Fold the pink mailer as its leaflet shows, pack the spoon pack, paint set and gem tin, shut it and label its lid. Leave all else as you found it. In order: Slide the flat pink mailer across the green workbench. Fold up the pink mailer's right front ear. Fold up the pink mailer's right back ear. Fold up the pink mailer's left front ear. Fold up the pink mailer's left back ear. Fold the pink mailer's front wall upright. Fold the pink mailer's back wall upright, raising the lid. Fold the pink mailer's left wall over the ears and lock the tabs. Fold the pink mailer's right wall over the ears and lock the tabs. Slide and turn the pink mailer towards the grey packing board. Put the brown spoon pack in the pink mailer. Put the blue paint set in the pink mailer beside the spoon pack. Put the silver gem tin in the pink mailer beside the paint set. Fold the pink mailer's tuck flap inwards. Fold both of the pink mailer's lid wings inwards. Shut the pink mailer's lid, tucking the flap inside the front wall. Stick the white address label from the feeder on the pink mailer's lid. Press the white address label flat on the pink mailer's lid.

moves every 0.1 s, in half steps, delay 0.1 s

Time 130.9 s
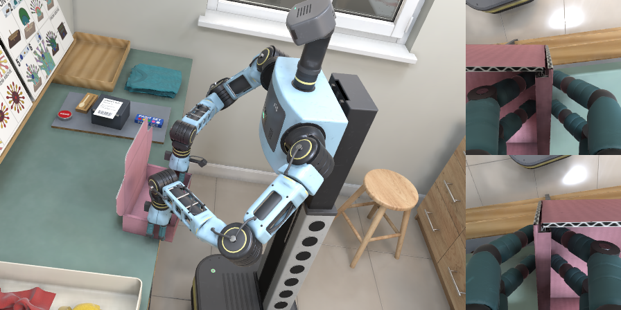C540 R500785537500600500483500401007t519489632i519513631m481513632r481488631e533734606 L490785478500600500483500402008t518512631i519488631m481487631r481512631e542721423

Rt500500499i500501500m500500499r500505500 Lt500499500i500502500m500501500r500499500
Rt500507497i500493497m500491497r500506497 Lt500494497i500509496m500507497r500492496
Rt500512496i500485494m500484494r500512494 Lt500490494i500516492m500514493r500485492
Rt500515493i500480490m500478490r500518490 Lt500487493i500520490m500518491r500481490
Ri500481491 L502498501
R502492501m500480490 L502492501t500488495i500518491r500483492
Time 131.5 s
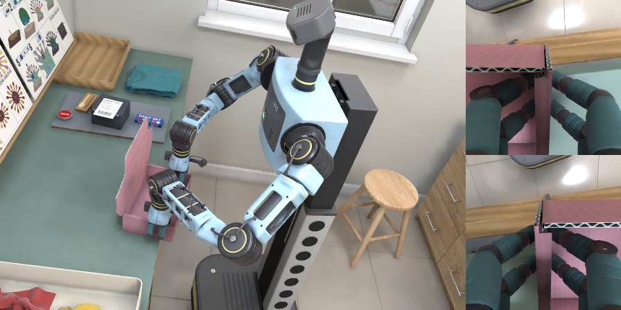C540 R500785537500600500483500401004t519491631i519511631m481511631r481491631e533734606 L490785478500600500483500402004t518510630i519490631m481490630r481510630e542721423

R499486502t500514494 L502486501500498500500
R492488502500496500500 L501488503499496502500
R481492505500492500500 L498492503499492502500
R467496508500486500500 L497496505500486500500
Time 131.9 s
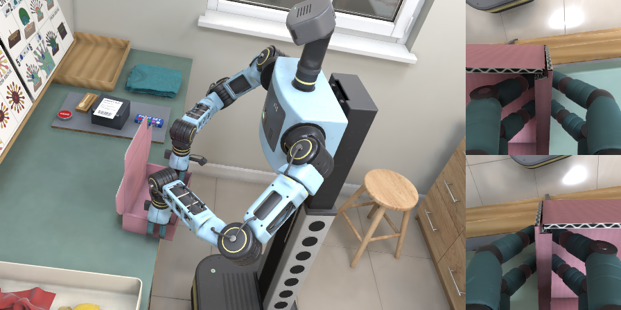C540 R499784538501600500485500401004t519491631i519511631m481511631r481491631e532733606 L490784478500600500484500401004t518510630i519490630m481490630r481510630e541720423

R454498510499482502500 L494498506500480500500
R449500511499478502500 L495500509500478500500
R447500510500478500500 L494500510500478500500
R447498510500478500500 L494498510500478500500
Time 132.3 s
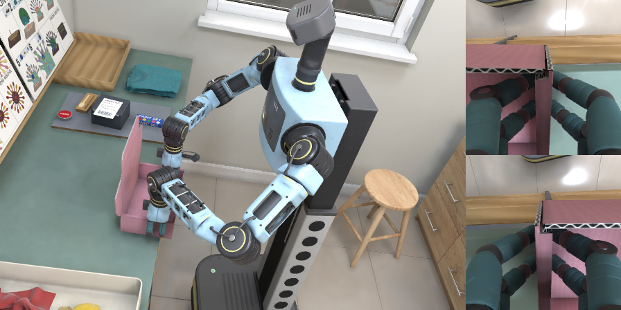C540 R491784539501600500496500400004t519491631i519511631m481511631r481491631e528731606 L488784479500600500496500400004t518510630i519490630m481490630r481510630e541721425

R448498509499478502500 L494498510500478500500
R456498507501482503500 L495498509502482501500
R469498505501486503500 L498498508501486503500
R482496503 L500498504499492502500
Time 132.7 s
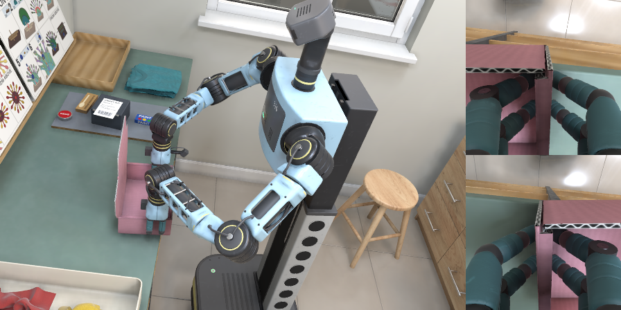C540 R482784541501600500509500400004t519491631i519511631m481511631r481491631e524728604 L487784481500600500508500400004t518510630i519490630m481490630r481510630e540722426

hold
R500498500
L502500501
hold
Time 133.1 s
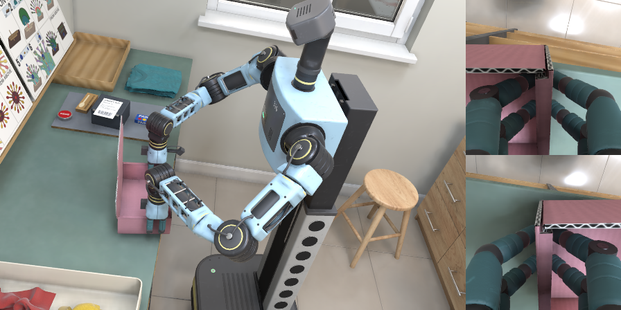C540 R480783541500600500512500401004t519491631i519511631m481511631r481491631e524728604 L487784481500600500511500401004t518510630i519490630m481490630r481510630e540722427

B500499501
L502498501 B501493506
B502482517
B504469529
B505457538
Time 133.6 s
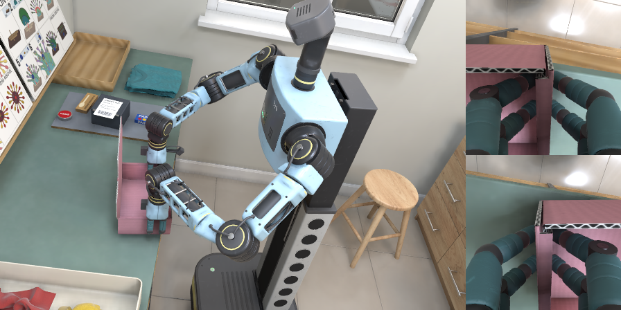C540 R478783541500600501515501401004t519491631i519511631m481511631r481491631e518728608 L487784482500600500515500401004t518510630i519490630m481490630r481510630e543722432

B506449545
B508444551
B509442553
B508443551
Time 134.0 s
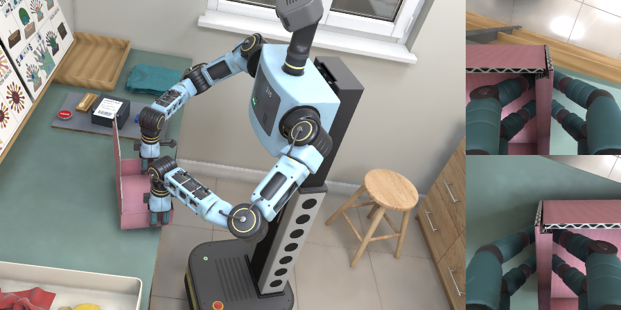C540 R471783549500600500529500404004t519491631i519511631m481511631r481491631e499728620 L488783491500600499528500404004t518510630i519490630m481490630r481510630e550722449

B507448547
R503498499 B506456540
B504467531
B502479520
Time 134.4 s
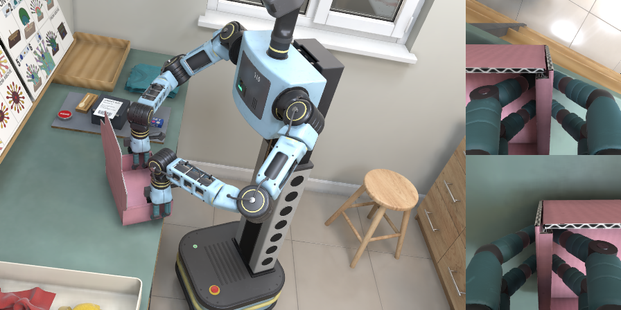C540 R462784553500600500542500409004t519491631i519511631m481511631r481491631e483728627 L487783499500600499541499409004t518510630i519490630m481490630r481510630e555722463

B501491508
hold
hold
hold
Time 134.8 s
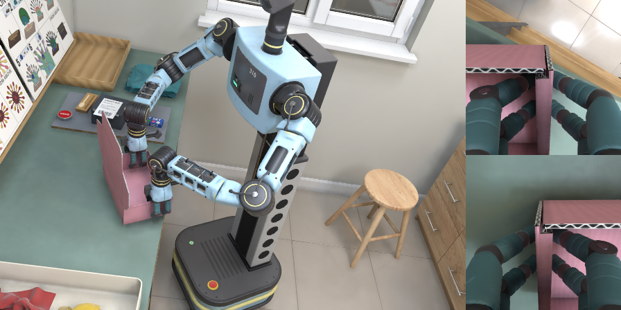C540 R461783553500600500544500410004t519491631i519511631m481511631r481491631e481728627 L487784499500600500543500410004t518510630i519490630m481490630r481510630e555722465

hold
R501506503t500516492i500478488m500476487r500522487 L501506503t501485493i500522488m500521489r500478488
R502512501 L502512501t500485493
Rt500506498i500492497m500492497r500508497 Lt500495498i500508497m500508497r500492497
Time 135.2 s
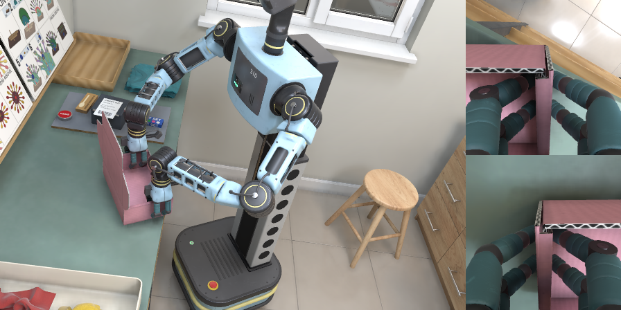C540 R461784553500600500544500410003t519491631i519511631m481511631r481491630e481728627 L487784499500600500543500410003t518510630i519490630m481490630r481510630e555723465

Rt500499500i500501500m500501500r500499500 Lt500501500i500499500m500499500r500501500
R502500501t500496500i500503500m500503500r500496500 L502500501t500504500i500497500m500497500r500504500
Rt500495500i500505500m500505500r500495500 Lt500505500i500495500m500495500r500505500
Rt500486500i500513500m500513500r500487500 Lt500512500i500488500m500488500r500512500
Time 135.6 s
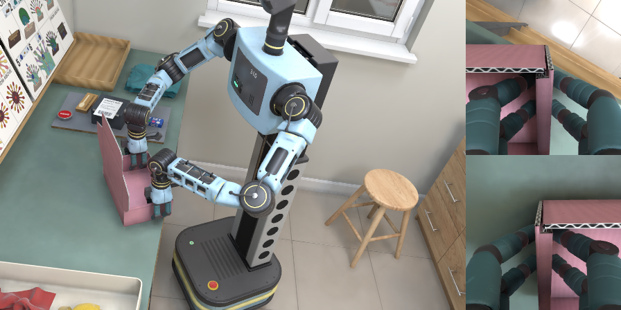C540 R461785553500600500544500410009t519488631i519513631m481513631r481488631e481728627 L487785499500600500543500410009t518513631i519487631m481487630r481513631e555723465

Rt500489500i500511500r500489500 Lt500510500r500510500
Ri500506500m500506500r500493500 Lt500506500i500493500m500493500r500507500
Rt500499500i500501500 Lr500502500
hold
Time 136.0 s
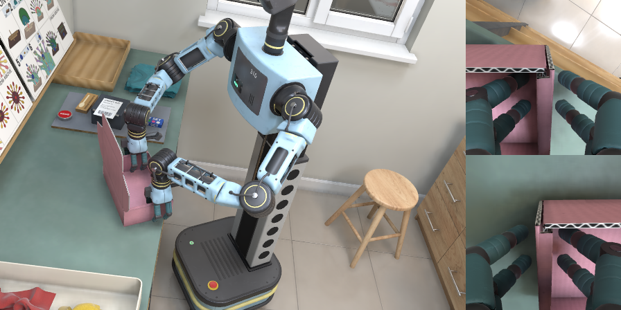C540 R461785553500600500544500410030t519477631i519523631m481524631r481478631e481728627 L487785499500600500543500410029t518523631i519477631m481477631r481523631e555723466

R502496501t500499500i500501500m500501500r500498500 L502494501t500502500i500498500m500498500r500502500
R502474501t500498500 L502472501
R500446500r500498500 L501444503
R500408500 L501408503
R501388503 L503388499
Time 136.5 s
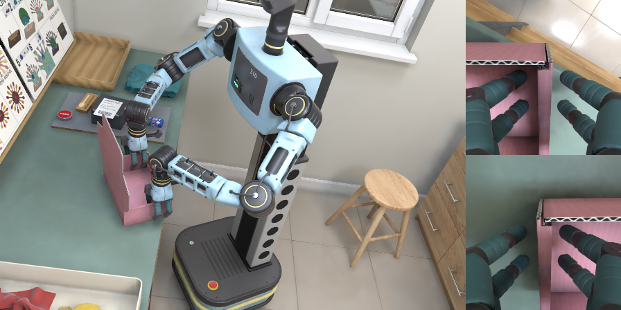C540 R461779553500600500544500410033t519475631i519524631m481525631r481476631e480727628 L487779499500600500543500410033t518525631i519475631m481475631r481524631e555721464

R493412519 L511412481
R486458536 L521458466
R487510534 L519510469
R493540519 L510540483
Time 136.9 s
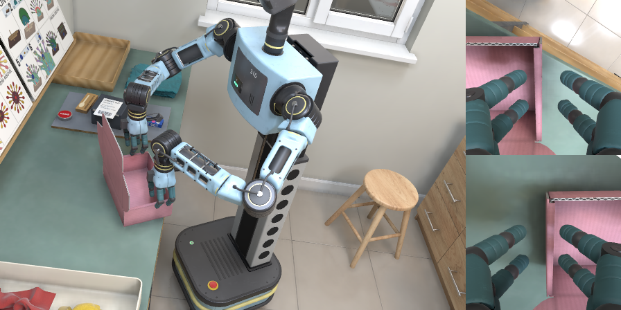C540 R459766557499600500544500410033t519475631i519524631m481525631r481475631e478724631 L489766496500600500543500410033t518525631i519475631m481475631r481525631e557717460

R499538506 L505538496
hold
Lm500499501
hold
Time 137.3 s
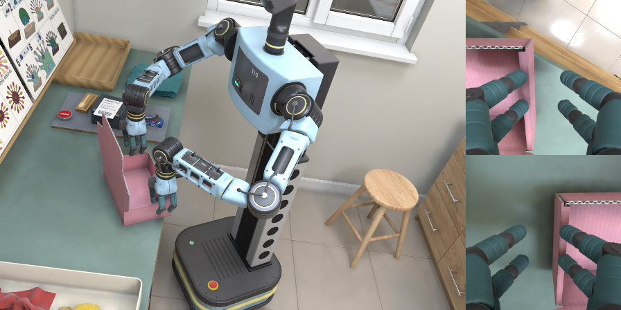C540 R459770558500600499544499410033t519475631i519524630m481524631r481475631e478724632 L489770495499600500543501410032t518525631i519476630m481476630r481525631e558718460

Ri500501501 L501512498i500499501
Li500499502m500499502
hold
R499504502 L501506498t500504500i500494502m500494502r500504500
R499460502m500501501 L502478497m500493501
R496414507502498501500t500494500i500508501m500507501r500494500e470462503 L506444494499502497500i500493501m500492501
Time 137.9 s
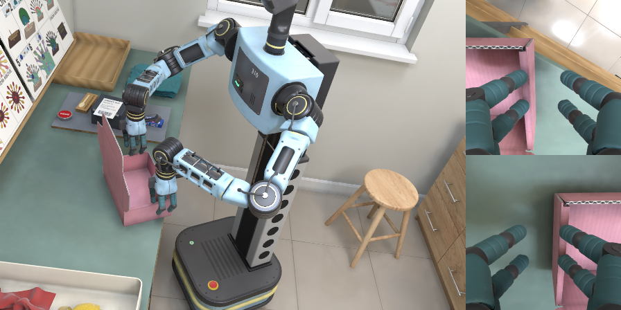C540 R458770558500600499544499410033t519475631i519525631m481525631r481475631e478724632 L489770494499600501543501410035t518527631i519475631m481475631r481526631e558718460

R473412537502484501500t500482500i500519500m500519500r500482500e468446530 L519412481510510503500m500495500
R449446577502468501500i500517500m500517500e480444560 L538400464519522507500i500499499m500500499
R428478604500456500500i500511499m500511499 L549402450527530509500i500501499
R419490615500452500500 L549412445530532509500
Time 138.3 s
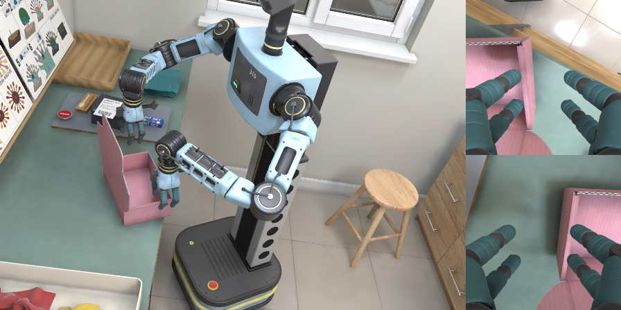C540 R452758566500600499554500416065t519459632i519540632m481540632r481461631e474715641 L493756490497600508536508407042t518529631i519470631m481470631r481528631e565711454

R416494617500454500500i500501500 L540432452528528508500i500501500m500501500
R416498620502458501500 L532450463522522506500
R418500621502462501500 L521470477
R421500623502464501500 L510486492506506501500
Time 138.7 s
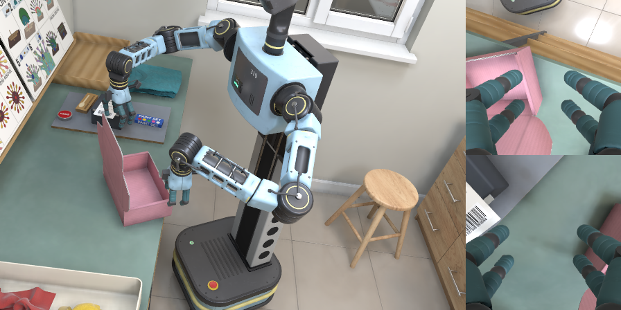C540 R437757587500600499576499434069t519457631i519542631m481542631r481458631e477707654 L499744482495597524520524405041t518529631i519471631m481471631r481528631e575705449

R422500626502466501500
R423502624502468501500 L502500501
R423502624502468501500
R424500622501468503500
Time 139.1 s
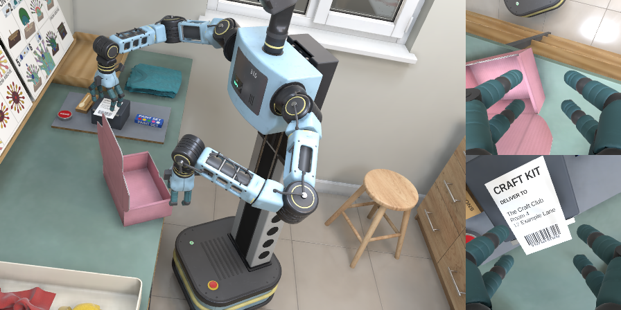C540 R421758612501600499589499454069t519457631i519542631m481542631r481458631e480701661 L500743482495597526518526405041t518529631i519471631m481471631r481528631e576705449

R424500622501468503500
R424504622501468503500
R429512614501468503500
R438528600503470502500
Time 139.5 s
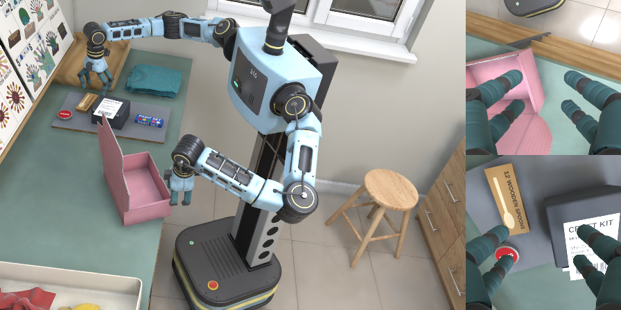C540 R408758632501600498596499470069t519457631i519542631m481542631r481458631e479700661 L500743482495597526518526405041t518529631i519471631m481471631r481528631e576705449

R456556569503480502500
R476582539503490502500
R493588515
R501574503
